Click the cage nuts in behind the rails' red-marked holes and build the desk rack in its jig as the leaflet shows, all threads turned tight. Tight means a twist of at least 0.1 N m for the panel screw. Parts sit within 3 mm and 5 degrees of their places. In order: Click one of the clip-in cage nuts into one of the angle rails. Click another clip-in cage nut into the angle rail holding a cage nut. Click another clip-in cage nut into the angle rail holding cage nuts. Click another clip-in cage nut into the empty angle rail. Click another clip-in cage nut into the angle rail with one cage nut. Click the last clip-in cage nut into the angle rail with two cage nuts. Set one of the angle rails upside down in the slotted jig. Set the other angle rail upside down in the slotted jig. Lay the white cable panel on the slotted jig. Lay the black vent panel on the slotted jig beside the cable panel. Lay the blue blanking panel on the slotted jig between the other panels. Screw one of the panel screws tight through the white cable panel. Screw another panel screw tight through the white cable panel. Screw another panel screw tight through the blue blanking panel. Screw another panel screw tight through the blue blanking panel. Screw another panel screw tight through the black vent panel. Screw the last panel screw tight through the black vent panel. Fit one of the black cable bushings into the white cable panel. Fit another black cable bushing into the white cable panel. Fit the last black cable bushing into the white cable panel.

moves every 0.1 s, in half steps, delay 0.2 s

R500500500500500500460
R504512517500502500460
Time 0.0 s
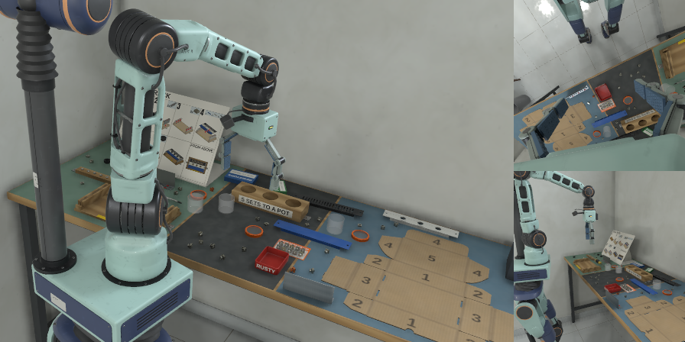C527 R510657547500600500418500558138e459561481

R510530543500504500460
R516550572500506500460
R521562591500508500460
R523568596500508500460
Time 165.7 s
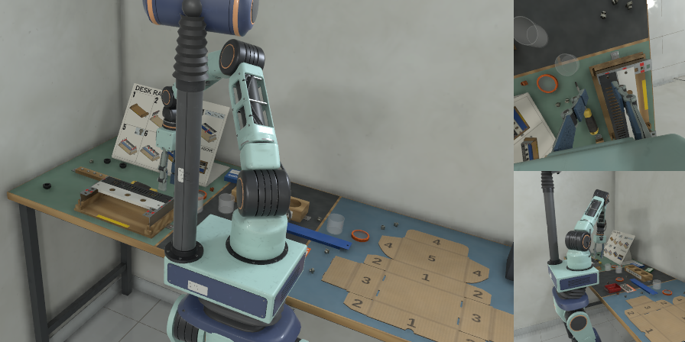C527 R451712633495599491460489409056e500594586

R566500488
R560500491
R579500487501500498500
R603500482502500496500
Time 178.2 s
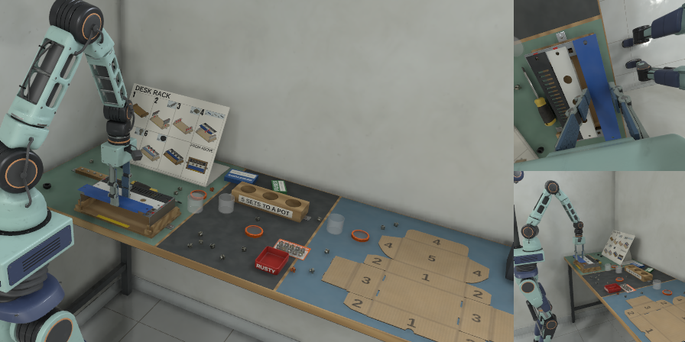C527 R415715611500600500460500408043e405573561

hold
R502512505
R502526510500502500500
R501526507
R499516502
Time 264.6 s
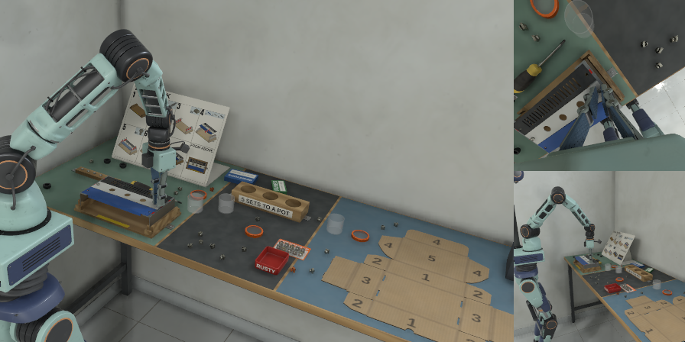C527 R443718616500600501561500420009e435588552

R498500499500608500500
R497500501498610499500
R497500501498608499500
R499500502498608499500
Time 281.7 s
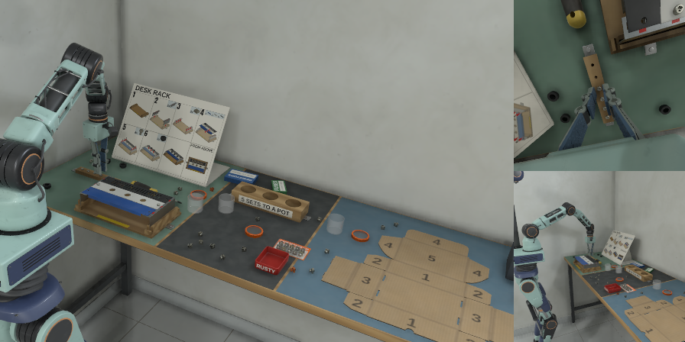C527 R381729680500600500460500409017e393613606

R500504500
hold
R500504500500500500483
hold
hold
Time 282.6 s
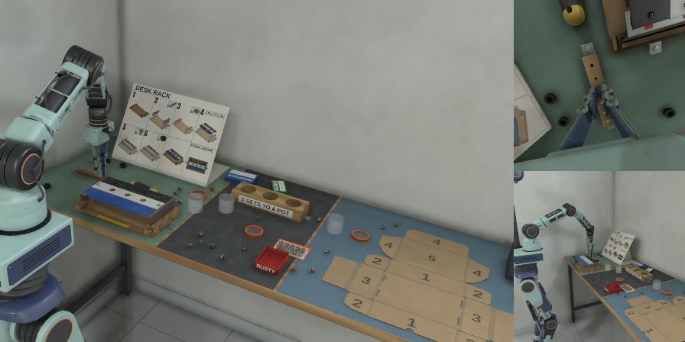C527 R381732680500600500460500409010e393614607

hold
R500472500
R501440498500498500500
R502418486500482500500
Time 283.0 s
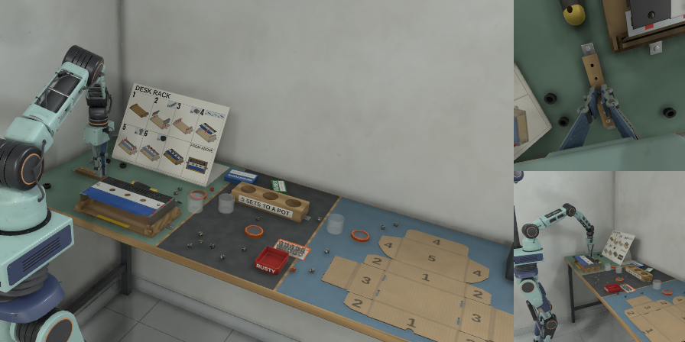C527 R381731680500600500460500409009e393614607

R502422470498464499500
R504444454498442499500e532450459
R505470441497424501500e541458459
R507490431497414501500e541464459
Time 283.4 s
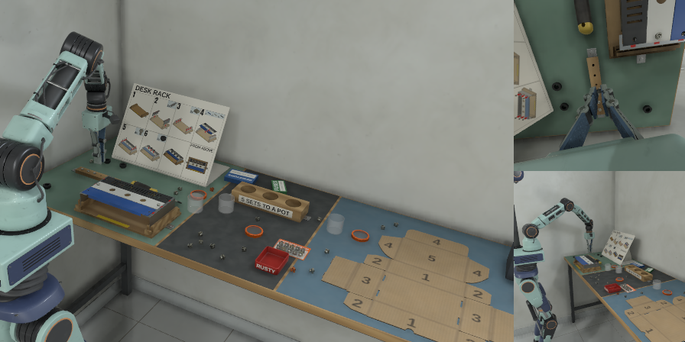C527 R381715676500600501477501403009e395604601

R506498429499410502500
R503502425500408500500
R505500426498406499500
R504500428497408501500
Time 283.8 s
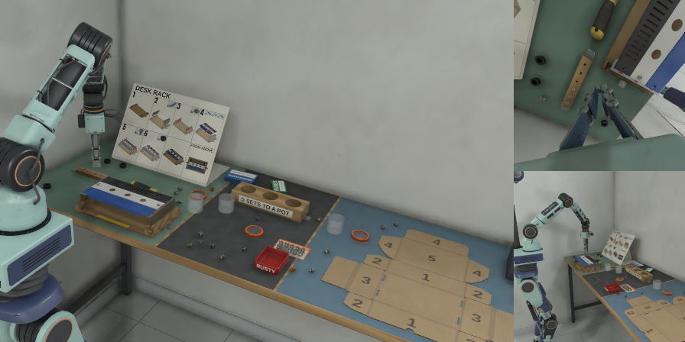C527 R382713661500600501541501409009e403595592

R506500429497406501500
R507500427498408499500
R504500428498410499500
R504500432497414501500
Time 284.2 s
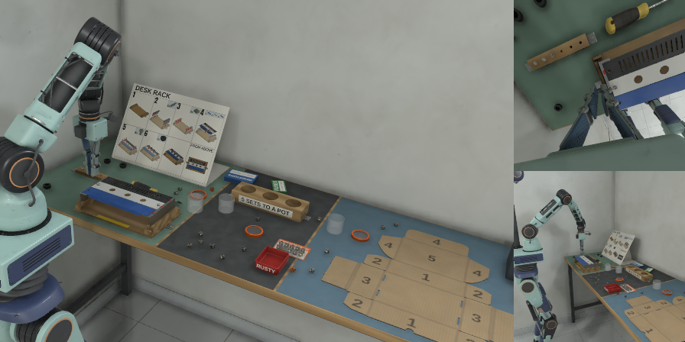C527 R383713645500600501590500456009e411590582

R506502440497422501500
R503506456499442502500
R501508472500462500500
R500508485498480499500
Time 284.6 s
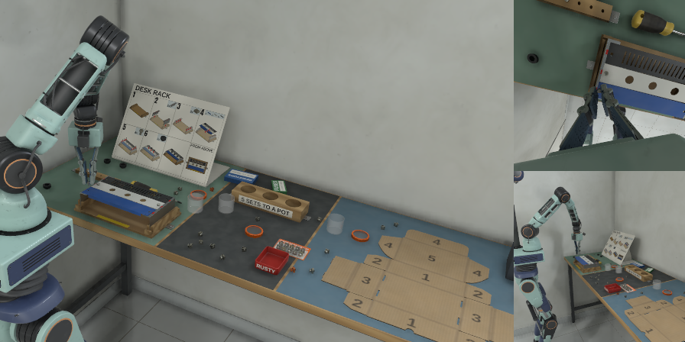C527 R384714630500600500598500519009e418587572

hold
R500500500500498500500
hold
hold
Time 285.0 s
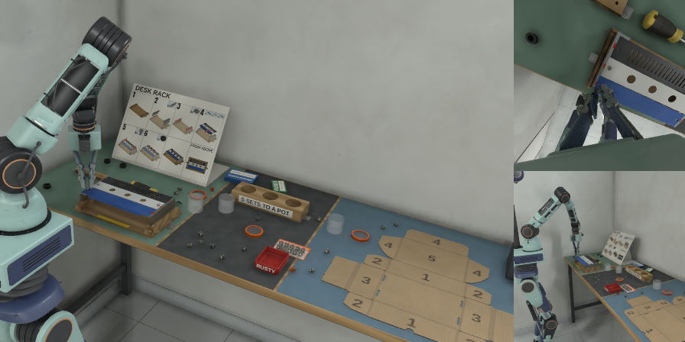C527 R384715628500600500596500528009e419587572

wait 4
R502504505
R502508510
R501512509
R498510504
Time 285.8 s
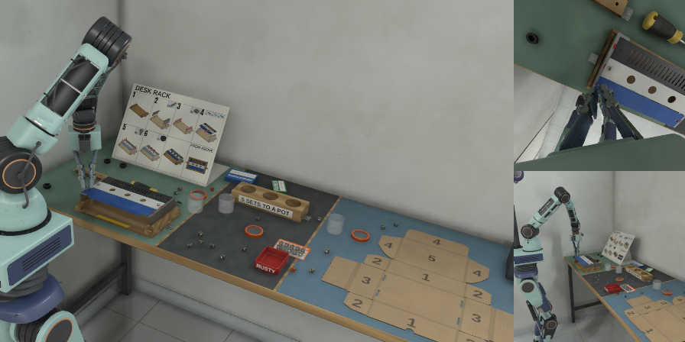C527 R385715629500600500596500528009e420588573

R500506500
hold
R501502498
hold
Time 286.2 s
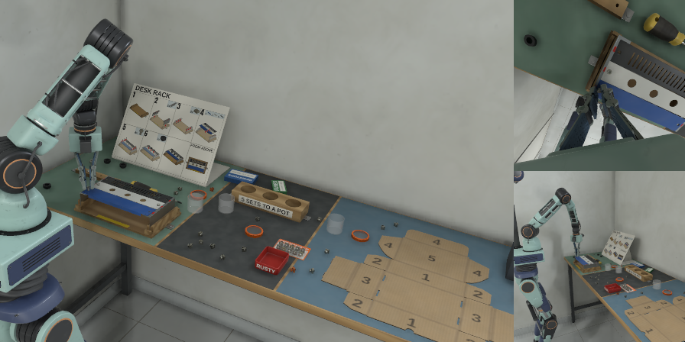C527 R385717630500600500596500528009e420588574

hold
R503502499
R504502500
R504506500
R503508499
hold
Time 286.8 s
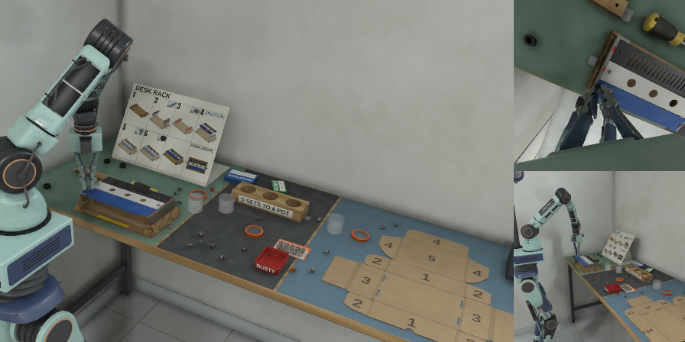C527 R385717630500600500596500528009e420589574

R501504498
hold
hold
R501504498500516500500
R501504498500536500500
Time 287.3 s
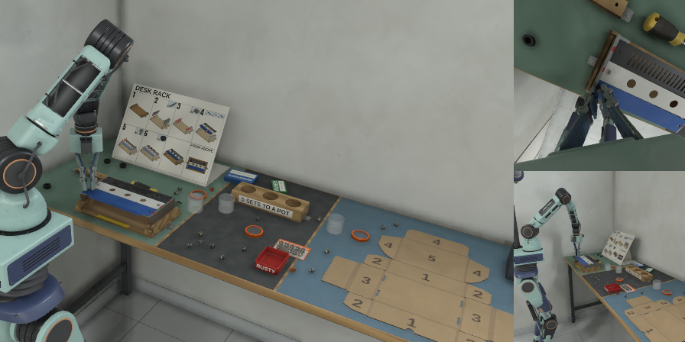C527 R385717630500600500596500528009e420589574

R501504498498566499500
R501504498498592499500
R501504498500604500500
R501504498500606500500
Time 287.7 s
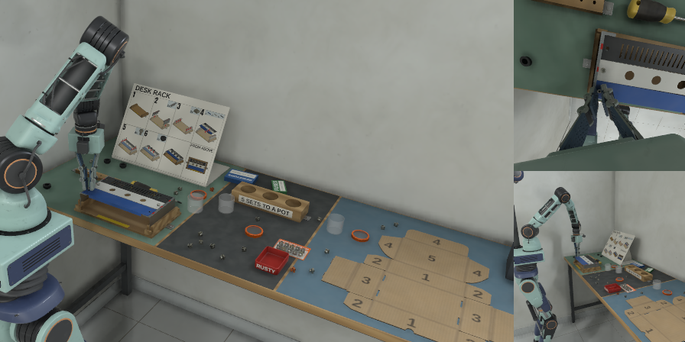C527 R385717630500600500600500493009e417587574

R501504498500606500500
R500504500498608499500
R500504500499608497500
R500504500501606498500
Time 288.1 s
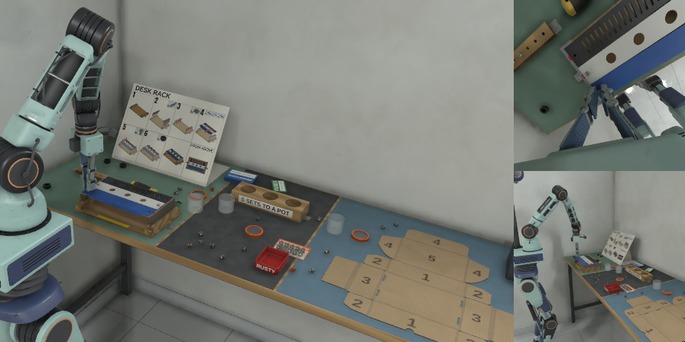C527 R385717630499600501566501425009e409583575

R501504498500608500500
R500504500500608500500
R500504500500606500500
R500504500501606498500
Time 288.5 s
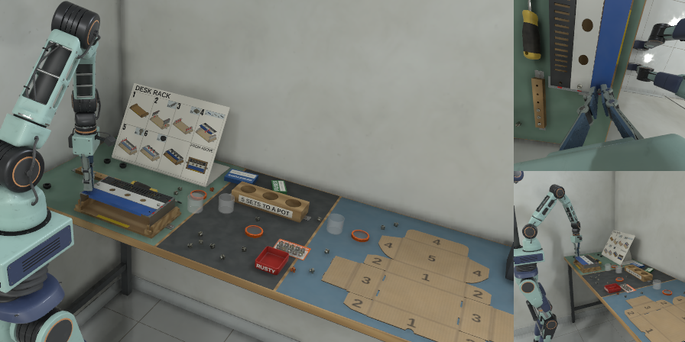C527 R385717630500600500483500401009e398579576

R500502500500610500500
R500502500500608500500
R500502500500608500500
R500502500501608498500
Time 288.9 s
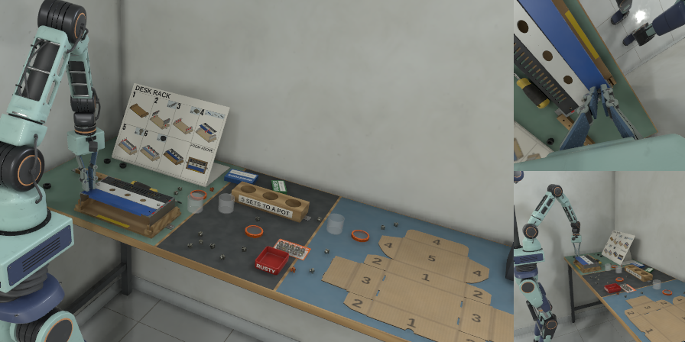C527 R385718630500600501424500435009e392578577

R500502500501608498500
R500502500500606500500
R502502501500606500500
R502502501500608500500
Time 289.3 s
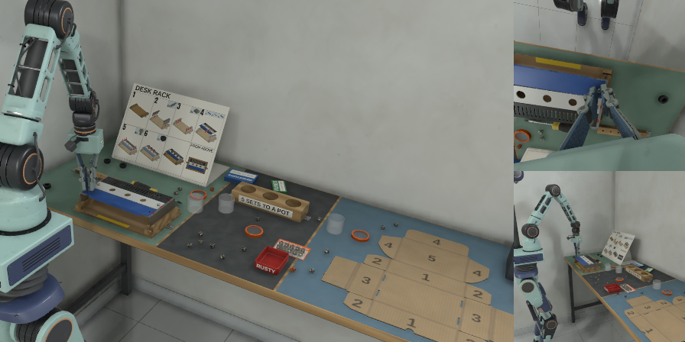C527 R385718630501600500400501508009e384577577

R500502500501606498500
R501502498501606498500
R501502498500604500500
R503502499500604500500
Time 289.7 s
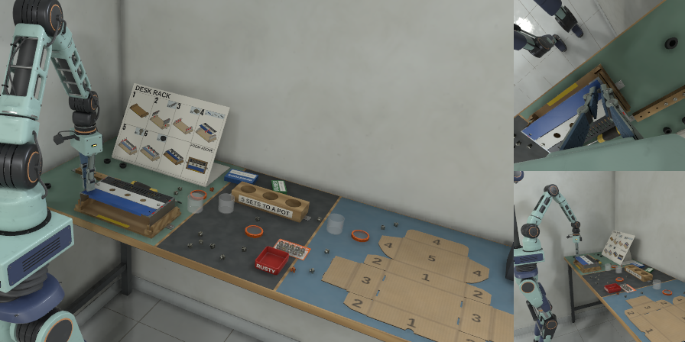C527 R385718630500600500436500577009e377577578

R503502499498606499500
R501502498499606497500
R501502498501606498500
R501502498501606498500
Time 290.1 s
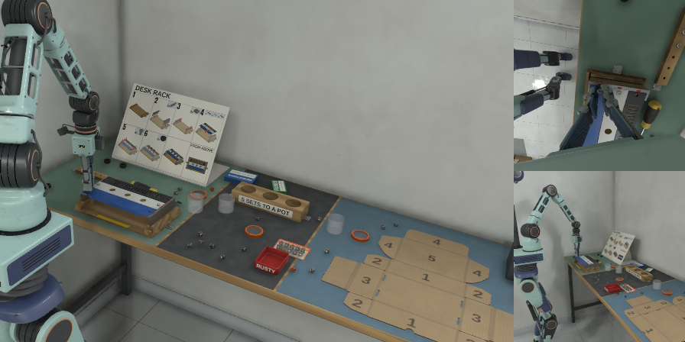C527 R385718630500600500519500598009e368578580

R501502498500606500500
R501502498498604499500
R501500498498604499500e468510504
R501500498501598498500
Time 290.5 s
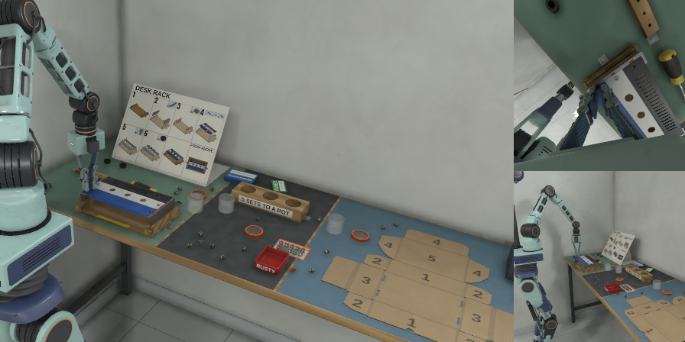C527 R385718630499600500583501555009e361580580

R501500498501562498500
R501500498498522499500
hold
hold
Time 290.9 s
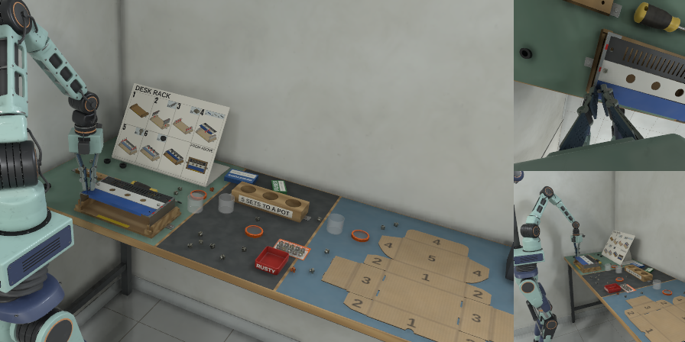C527 R385718630500600500599500511009e357581580

R501500498500484500510
R501500498500464500507
R501500498500434500500
R500500500500406500500
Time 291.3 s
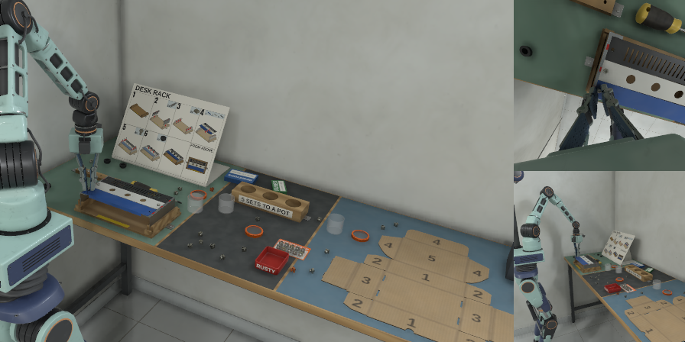C527 R385718630500600500598500518014e357581581

R499500502500394500500
R499500502498394499500
R499500502498396499500
R500500500499394502500
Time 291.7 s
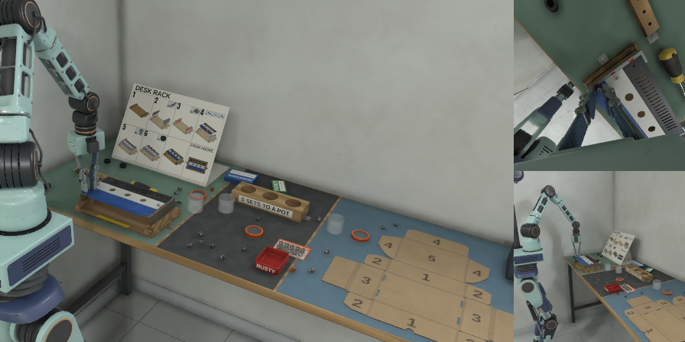C527 R385718630500600500565500576017e363579580

R500500500499394502500
R500500500500394500500
R500500500500394500500
R500500500499394502500
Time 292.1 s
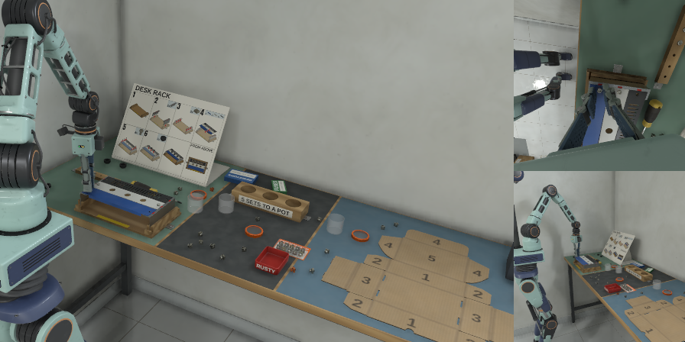C527 R385718630500600499492501600017e370578579

R500500500499394502500
R500500500500396500500
R500500500500394500500
R500500500500394500500
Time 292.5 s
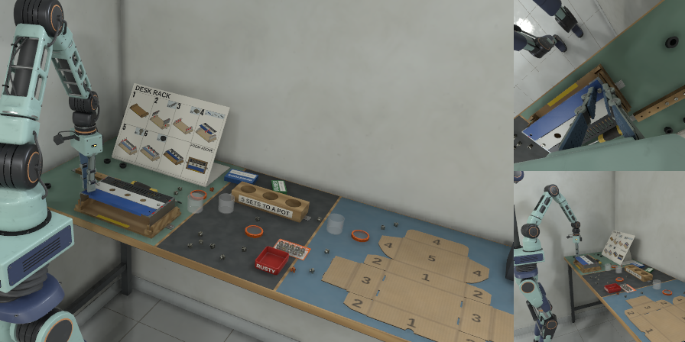C527 R385718630500600500423500564017e378577578

R500500500498394499500
R500500500498396499500
R500500500499394502500
R500500500499394502500
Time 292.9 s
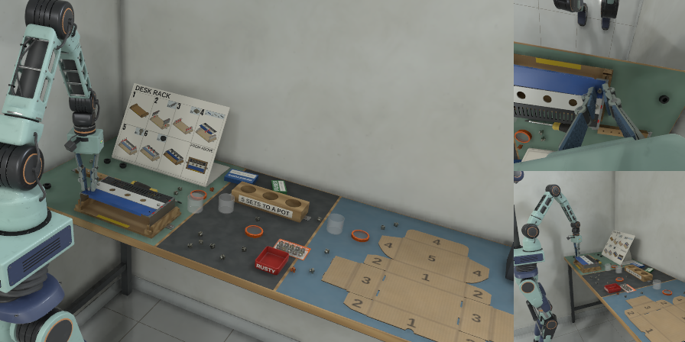C527 R385718630501600500402501480017e386577577

R500500500500396500500
R500500500500396500500
R501502498500394500500
R500502500499394502500
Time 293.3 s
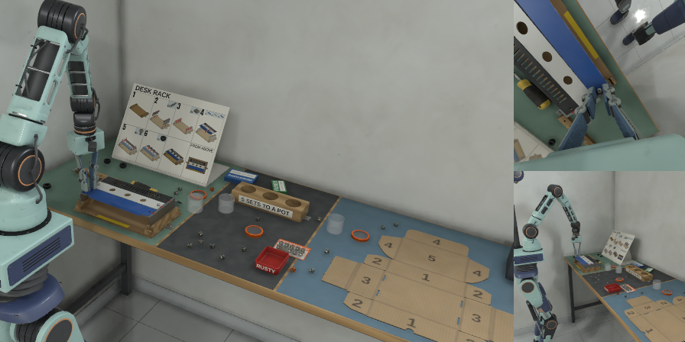C527 R385718630501600501437501422017e392578577

R499500502500392500500
R499500502500394500500
R501500498498394499500
R502500501500396500500
